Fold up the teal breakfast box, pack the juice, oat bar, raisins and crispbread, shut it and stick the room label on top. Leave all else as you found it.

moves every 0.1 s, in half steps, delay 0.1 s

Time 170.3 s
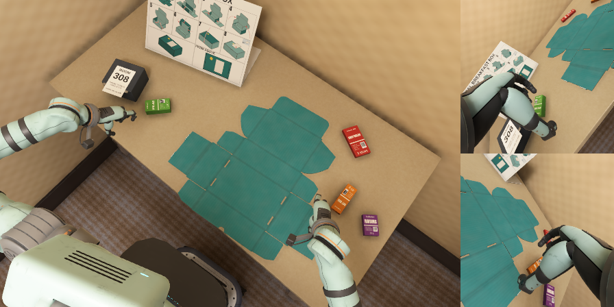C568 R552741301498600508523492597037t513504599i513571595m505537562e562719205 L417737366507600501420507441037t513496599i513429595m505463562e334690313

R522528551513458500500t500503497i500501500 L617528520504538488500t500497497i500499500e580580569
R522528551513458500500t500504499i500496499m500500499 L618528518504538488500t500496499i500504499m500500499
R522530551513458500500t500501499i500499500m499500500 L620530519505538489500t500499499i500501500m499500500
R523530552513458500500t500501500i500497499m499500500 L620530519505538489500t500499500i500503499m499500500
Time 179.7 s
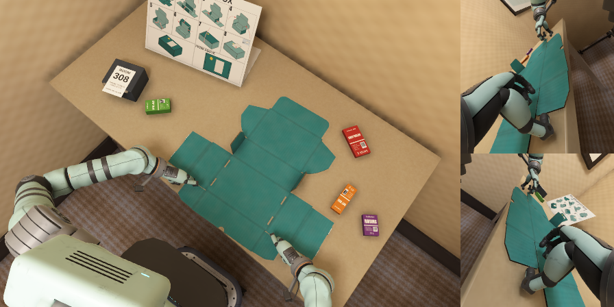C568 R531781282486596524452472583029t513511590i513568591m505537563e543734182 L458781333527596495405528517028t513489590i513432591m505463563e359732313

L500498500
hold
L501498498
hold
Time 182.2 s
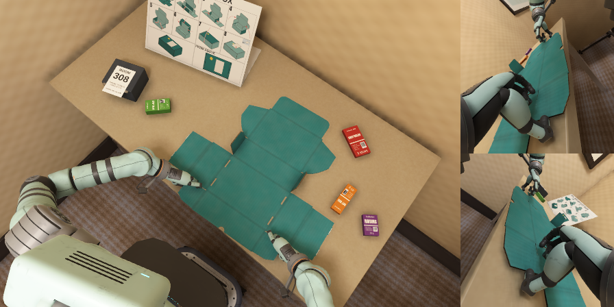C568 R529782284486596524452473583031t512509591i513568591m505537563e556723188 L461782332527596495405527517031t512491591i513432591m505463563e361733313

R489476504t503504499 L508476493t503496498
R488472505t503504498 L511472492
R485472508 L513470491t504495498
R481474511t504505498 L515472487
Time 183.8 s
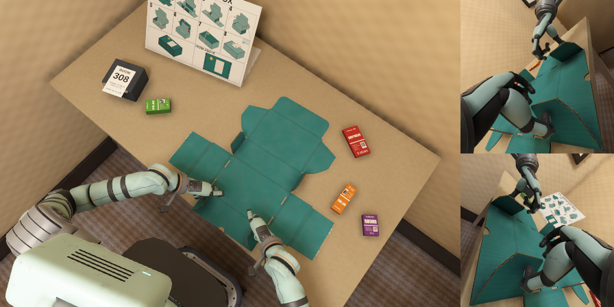C568 R511771299488594531468467589029t515510591i513568591m505537563e543738195 L481771320533594499406533500029t515489591i513432591m505463563e374745305

R474520516506512501500t499499500 L525522481501488494500t498501500
R479524514504510500500t499500500 L520524487503490495500
R486524511503508499500t499501500 L513524491502492496500
R491518505500506500500 L508516493
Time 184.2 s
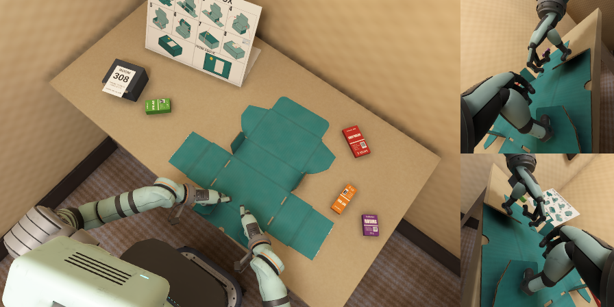C568 R505775303490593536477463590031t514509591i513568591m505537563e531746196 L486776316537593503408537491030t513491591i513432591m505463563e379750294

R501494498500502500500 L496494498t500499500
R512470490500496500500t500501499 L486470506500502500500e491494509
R523452480498492499500 L475452514499508502500e480484532
R531442473498488499500 L465442521500512504500t500499499
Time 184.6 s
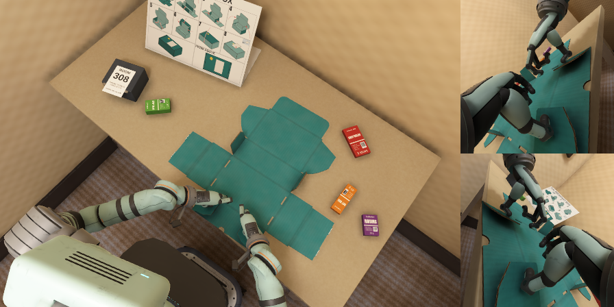C568 R505775303491593536478463590030t513510591i513568591m505537563e530746195 L486775316537593504408538490030t513490591i513432591m505463563e379750293

R534438472496486498500 L462438523500514504500
R528442476496490500500 L470442525499516506500t500499500
R487466489494516499500e471522499 L510460534503520517500
R444490506492544498500e371584512 L552478544505526529500
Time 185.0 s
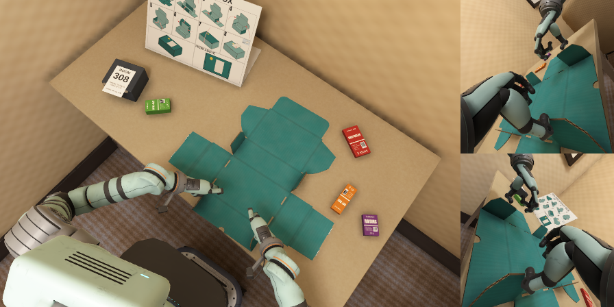C568 R512763297489594533470465589029t513511590i513568591m505537563e545736193 L479763321534594500406534500028t513489590i513432591m505463563e372743307

R420504518494558499500e317592523 L570484548507530535500
R407514525498558499500e303566528 L573484547507530535500
R398526530501552498500e347536534 L574484545507528535500
R397534532504544497500e393514536 L573488543507528535500
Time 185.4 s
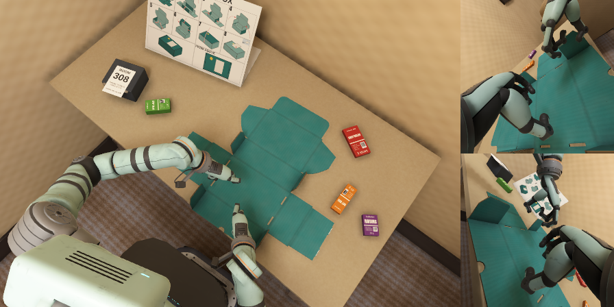C568 R500763300499595531500469595029t513511590i513568591m505537563e511753197 L490760330513599500403513519028t513489591i513432591m505463563e395732330

R406540527508534497500e408504528 L568506538507526530500
R422544522508526497500e435500524 L557530533507520526500
R448548515507514499500e482500522 L533554519505512516500
R474550507507504499500e508500511 L512566504
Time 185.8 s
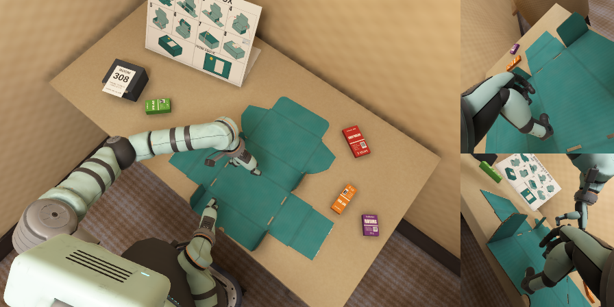C568 R478773308511594533530465589029t513511590i513568591m505537563e491754203 L506763340486599506410485540028t513489591i513432591m505463563e421721337

R490532502e509500504 L501546498
L497516496
R499498497500500500500
hold
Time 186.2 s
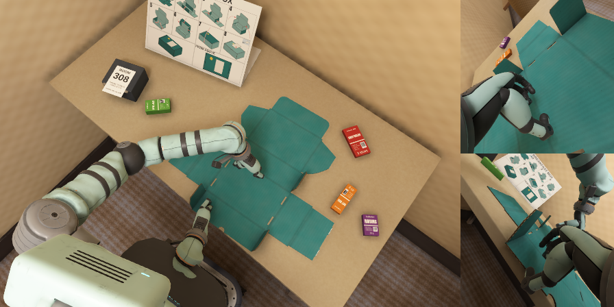C568 R474780309512593535532463587029t513511590i513568591m505537563e492754205 L507772341484598507411483542028t513489591i513432591m505463563e424723334

hold
Lt501502503i500498505m500500503
Lt502507510i501491511m499498517
Lt502514513i502484513m498481535
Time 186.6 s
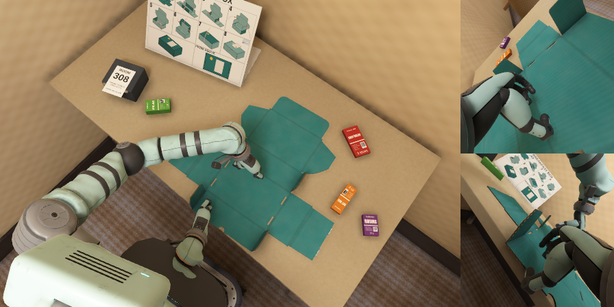C568 R475780309512593535532463587029t513511590i513568591m505537563e492754205 L507772341484599507411483542030t513490592i513430594m505464565e424723334

Lt498518509i503485508m498454537
Lt499515503i504489501m499455524
Li503496499m500466508
Lt500503499m500483500
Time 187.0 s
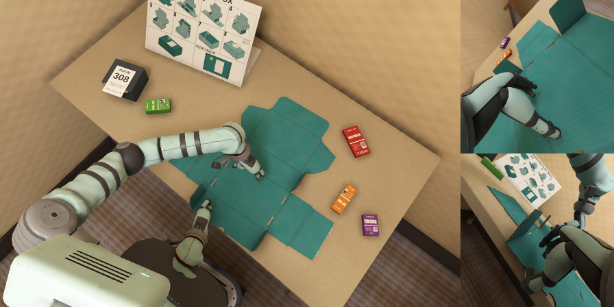C568 R475780309512593535532463587029t513511590i513568591m505537563e492754205 L507772341484599507411483542079t513509604i517412604m503422605e424723334

hold
hold
Lm500499500
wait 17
R500502496 L499502497t500490501i500509501m500505500
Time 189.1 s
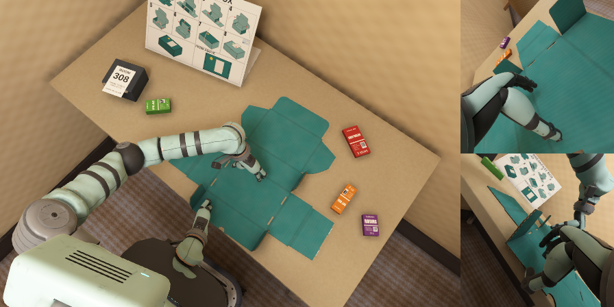C568 R475780309512593535532463587029t513511590i513568591m505537563e492754205 L507772341484599507411483542081t513510603i518411604m503410605e424723334

R501506494 L500508496m500511500
R502508496 L500510496t500491501i500508501m500512500
R501508498 L501510498t500494500i500506500m500505500
R500506500 L500512500t500498500i500502500
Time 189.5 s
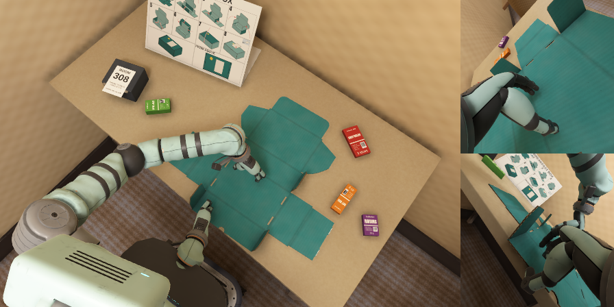C568 R475782308512593535532463587029t513511590i513568591m505537563e492754204 L507775341484599507411483542067t513500604i517420605m503421605e424724333

R500506500 L498512499t500492501i500505501m500501500
R500506500 L499508497t500499500i500502500m500503500
R501506498 L499508497
R502504501 L499508497
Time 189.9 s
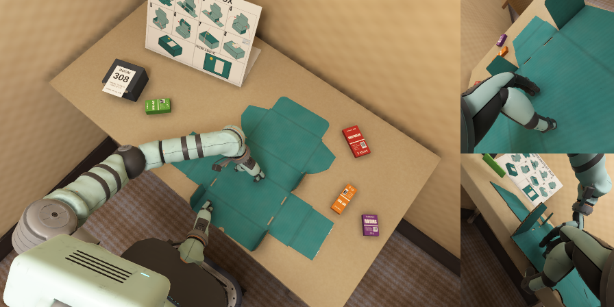C568 R475784309512593535532463587029t513511590i513568591m505537563e492754204 L507778341484599507411483542059t513496605i517425605m503423605e424725333

R501504503 L499508497i500499500
R503502504 L501508498
R504500504 L501510498
R505498507503500499500 L498512499
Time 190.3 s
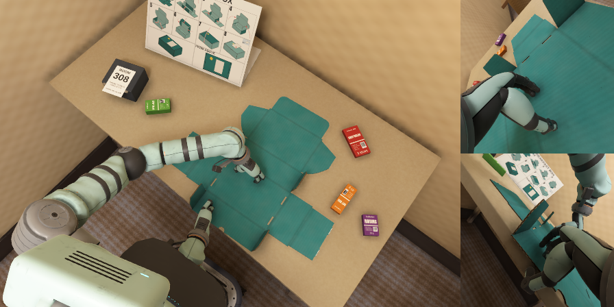C568 R476785309512593535532463587029t513511590i513568591m505537563e493754205 L508779341485599507411483542059t513497604i518426605m503425605e425725332

R507496508 L497516501
R506492505504500497500
R503488504505500498500 Li501497500
R503484504504500500500 Lm500497500
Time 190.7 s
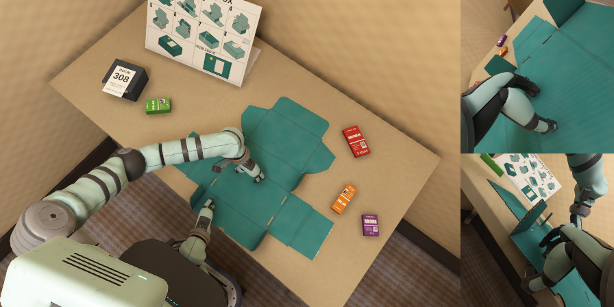C568 R476784311514592538531460586029t513511590i513568591m505537563e494754206 L508780341487599506410485542058t513497604i517427605m503426605e425726331

R504482504504500500500 Li501496500m500497501
R505482507505500498500t500501500 Lm500496501
R509480509 Li500495500
R509478509 Lm500496501
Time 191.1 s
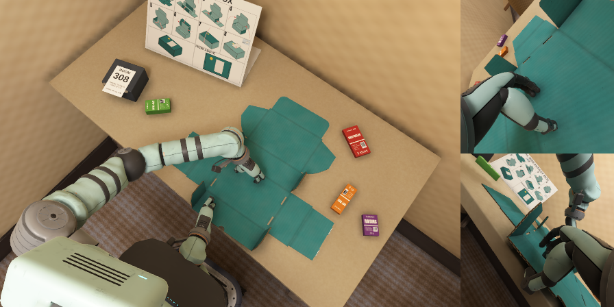C568 R477781312515590541531457585029t513510591i513568591m505537563e494754206 L508780341487599506410486542059t513497604i518426605m504426605e425726331

R509476509497500501500e505500512
R512474508492500503500t499502499 Li500494500m500495501
R515470510488500505500
R522472511484500505500t498502499 Li500494501m500495501
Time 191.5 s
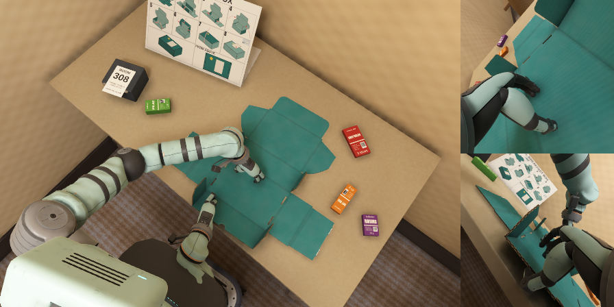C568 R479777313513592538532460586030t515510591i513568591m505537563e495754208 L508780341487599506410486542059t513497604i518426605m504425605e425726331

R523474512482500505500t497502499 Lm500495501
R525476512484500505500 L498516499i500494500
R527474513486500506500t497503498e508498533
R531472518488506505500t497503498e519498543
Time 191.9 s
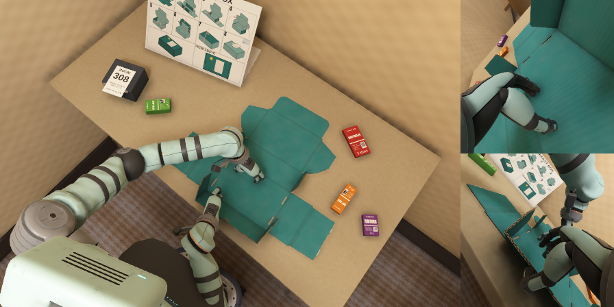C568 R483772316509596527533471590029t514510591i513568591m505537563e493754213 L508780341487599506410486542060t513497604i518425606m503424605e425726331

R538470523491512505500t497502498e517494546
R539482524496514500500t497501499e521494539
R536498522501516498500t497501499e525494530 Li501494499
R524502514e518498518
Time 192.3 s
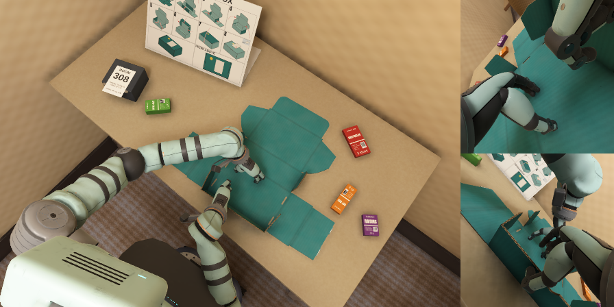C568 R490768320510597522542476588028t513512590i513568591m505537563e497753221 L508780341487599506410486542060t513497604i518425606m503424605e424726331

Rt498500499e505498507
hold
hold
R514512503494516504500t499500500e502498514 Lt500496500i500499500m500501501
R524524505489528508500e504494529 Lt500490500i500508500m500508500
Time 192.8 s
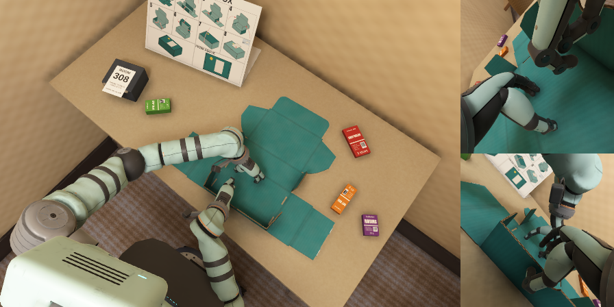C568 R492768321511597522544475586028t512512590i513568591m505537563e499753223 L508780341487599506410486542061t513497604i518424605m504424605e425726331

R518534504487520509500e513494524 Lt500487500i500512500m500512500
R508542502485506508500t500500499e522494518 Lt500488500i500512500m500512500
R503542499485500508500t501500500e526494515 Lt500496500i500512500m500507500
R500538500488500507500e517496511 Lt500498500m500505500
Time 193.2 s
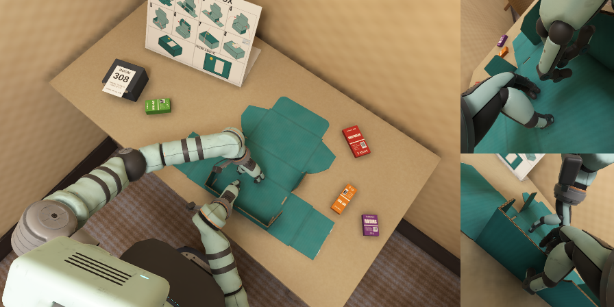C568 R495776321507599512556486581028t511511590i513568591m505537563e502752228 L509780340487599506410486542042t513486604i517428605m503434605e425726331

R500536500493500505500e509498504 Li500502500m500501500
R498532499494500504500e504500500 Lt500489498i500509499m500503499
R500522500 Lt502477494i500517498m500507498
R500518500t501500500 Lt503470489i500525496m500510497
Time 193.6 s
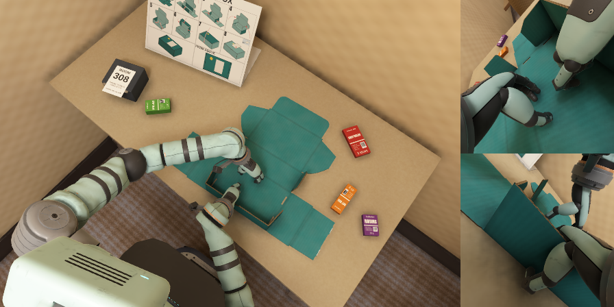C568 R495783321503600506557494582028t512511590i513568591m505537563e504751230 L509780340487599506410486542036t513482604i517428605m503438605e425726331

R500518500 Lt502478491i500523496m500510497
L496506504t498517505i501499502m500495502
L501488503i501489504
L501468503i501486504m500491503
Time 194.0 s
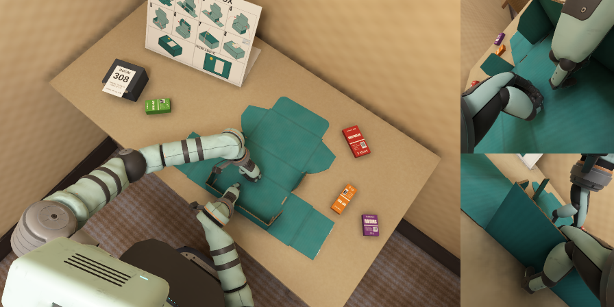C568 R494783321502600505557494582028t513511590i513568591m505537563e504751230 L508781340485599507411484542000t515460598i517450602m503447602e425726331

L502432501
Rt500499500 L499402506501500498500i500499500m500499500
L485404530504506491500t500502500i500502499
L472424557509514482500
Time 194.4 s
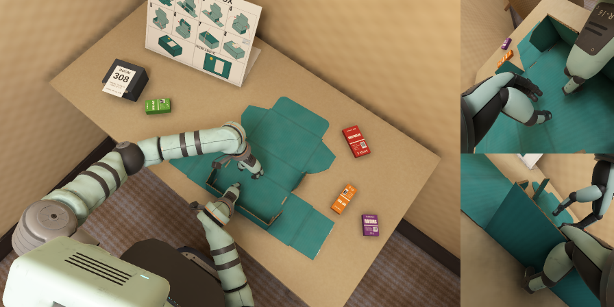C568 R495783321502600505557495582029t513511590i513568591m505537563e504751230 L508768341485599508410483541031t513481605i518437606m503439605e423722336

L461454583512520475500
L455482596515522470500i500501500
L462512582513518473500
L473534558509512482500
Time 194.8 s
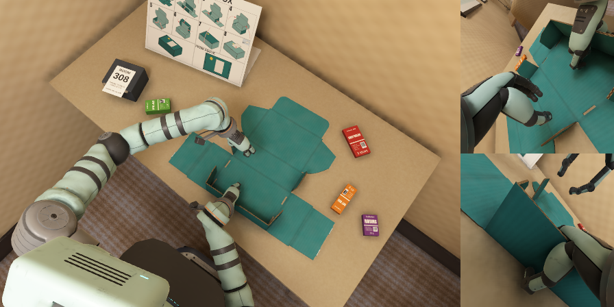C568 R494783321502600505557495582029t513510591i513568591m505537563e504751230 L501757358505598517415495552030t512482604i518439605m503439605e413719340

L486526529506506492500
Rt500501500 L496506509
hold
hold
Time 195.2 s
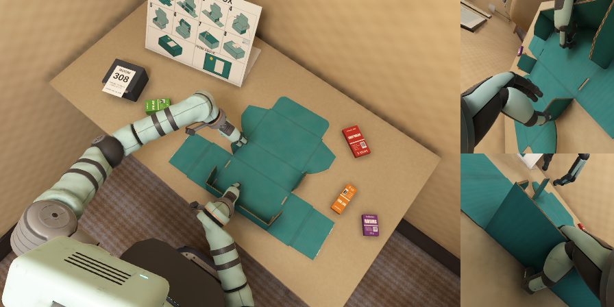C568 R494783321502600505557495582029t513511591i513568591m505537563e504751230 L497762366515597521418500557030t512482604i518440605m503439605e410722339

L502516501t500497500i500502500m500502500
L501530503t500495500i500504500m500505500
L500530500
L501522498t500496500i500504500m500505500
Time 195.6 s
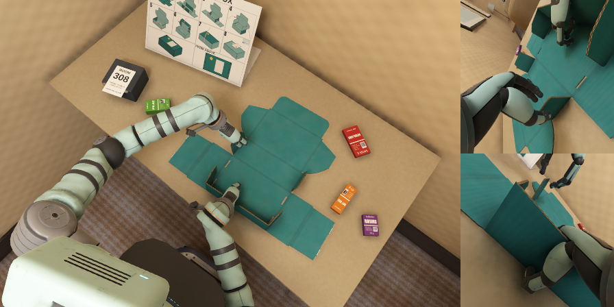C568 R494783321502600505557495582028t513511591i513568591m505537563e504751230 L497766366515597521418500557026t513480604i518441605m503441605e410723338

L503510499t500496500i500504500m500505500
L503502499t500496500i500504500m500505500
Rt500499500 L504500497t500496500i500504500m500505500
Lt500496500i500504500m500505500
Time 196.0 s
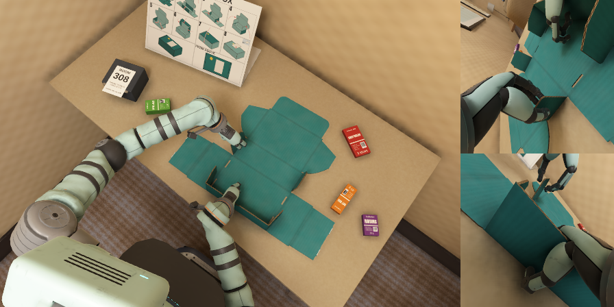C568 R494783321502600505557495582028t513511591i513568591m505537563e504751230 L498769366515597521418500557016t513475604i518446605m503447605e411724337

L504498497t500496500i500504500m500505500
Lt500496500i500505500m500505500
L504496497t500496500i500505500m500505500
Lt500495500i500505500m500505500
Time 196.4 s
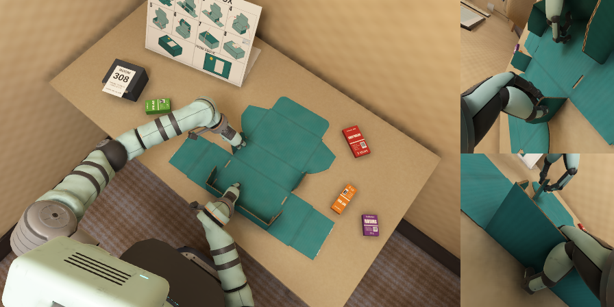C568 R494783321502600505557495582029t513511591i513568591m505537563e504751230 L499769366515597522418500557006t513471605i518451605m504453605e412724337

L502498496t500495500i500505500m500504500
L500498496t500497499i499502499m500501499
Rt500501499 L499498493t501491497i499504498m500503498
L497496492t502485494i499507496m500505497
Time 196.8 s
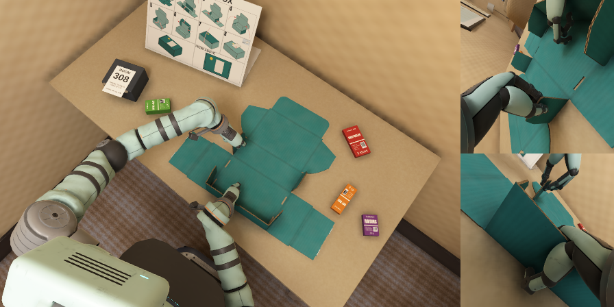C568 R494783321502600505557495582029t513510591i513568591m505537563e504751230 L499769365515597522418500557000t512469605i518456606m503456606e412724337

L495494488501500498500t503484493i499508496m500506497
L490494484t503484493i499509496m501507496e482514491
Rt500499500 L486496479501500498500
L483498476501500498500t503485494m501507497
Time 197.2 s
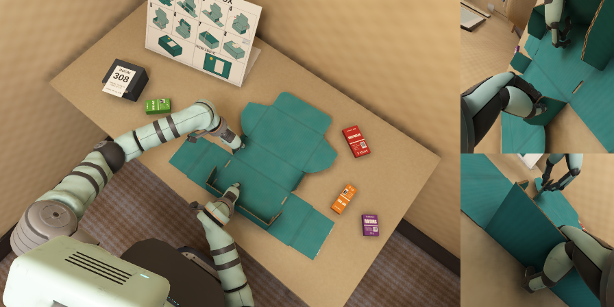C568 R494783321502600505557495582028t513512590i513568591m505537563e504751230 L498768363515596522418500557000t512467604i517456605m503456605e409726336

L482500473503500499500
L482504473503500499500
L480508472504500496500
L480512472508500493500
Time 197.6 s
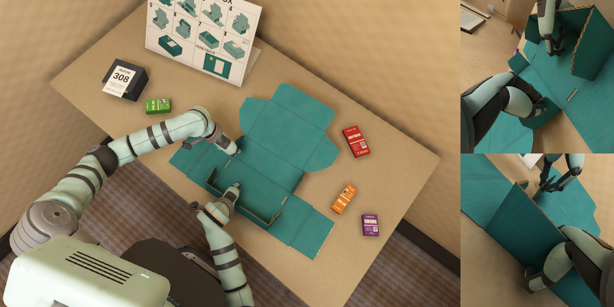C568 R495783321502600505557495582028t513511590i513568591m505537563e504751230 L495768358517595525418500557000t510467604i516456604m503456605e403729334

L482516473510500494500
L482518473512502495500t506484494
L483522476510502494500
L486524479510500494500
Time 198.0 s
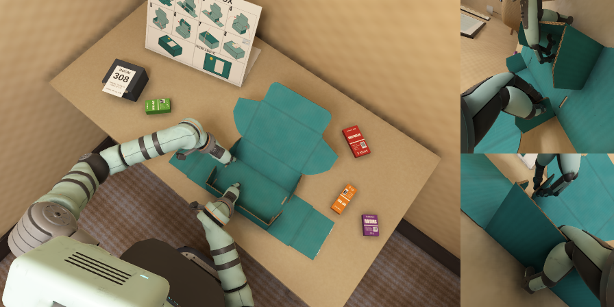C568 R494783321502600505557495582028t513511590i513568591m505537563e504751230 L491771353522592532418500557000t510467604i516456605m503456605e396733330

L488524483510500494500
L491522487510500494500
Rt499499500 L492522489514500489500
L493522492521500486500
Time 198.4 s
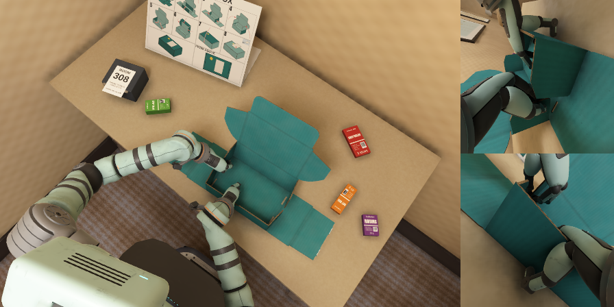C568 R494783321502600505557495582028t513511590i513568591m505537563e504751230 L489775349528588539418500557000t511467604i516456605m503456605e391738324

L493520492522500486500
L494516495520500487500
L497510496513500491500
L498508499
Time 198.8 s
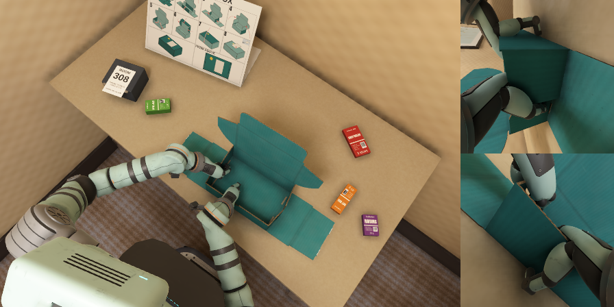C568 R494783321502600505557495582029t512510591i513568591m505537563e504751230 L488778348537577552418500557000t511467604i516456605m503456605e386742316

Rt501500500
hold
R501510498t501501500
R501466498501502498500
R502418496502502496500e502496510
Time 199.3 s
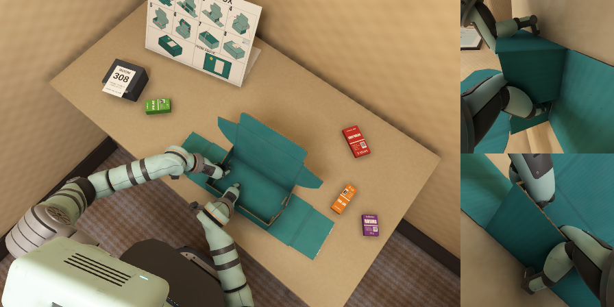C568 R494783321502600505557495582029t513511591i513568591m505537563e504751230 L488778348537576553418500557000t511467604i516456604m503456605e386742316

R509390491504500497500e513490520
R521390486505500498500e516492517
R552418472513502502500e550496489
R587450460518502504500e579500452 Lt506484494
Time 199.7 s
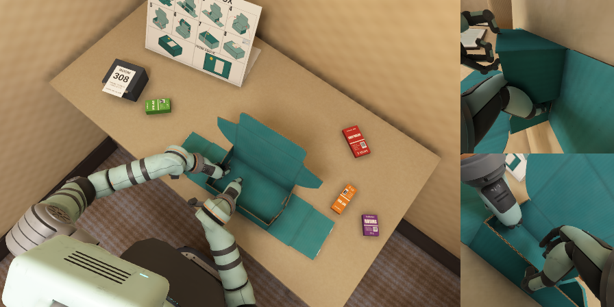C568 R497763320503600508557492582028t513511591i513568591m505537563e506750232 L488778348537576553418500557000t511467604i516456604m503456605e386742316

R605470454522502504500e588498425
R609478451524502505500e589490410
R609480451524502505500e586478404
R607482450524504505500e579468399
